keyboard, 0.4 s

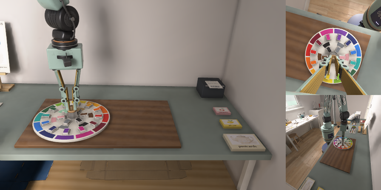R -270 476 844, 0 100 0, -98 0 -19, 14. Base. Camera 566, 2 45 89, 100 -5 0

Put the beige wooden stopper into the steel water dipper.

> a1 f4 w1 x6
